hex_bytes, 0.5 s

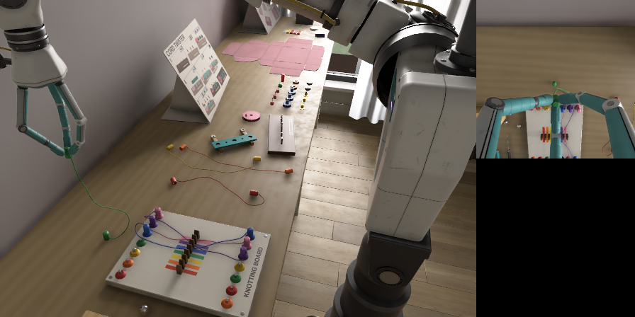R -332 396 573, 0 100 1, 72 -1 69, 8, tips 0 -11 198, 9 5 199, -9 5 199. Base. Camera 645, 0 59 81, 100 -1 0

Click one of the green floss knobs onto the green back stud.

5E1864C9F7E280E7FEF60800800800800800800800800800800800800
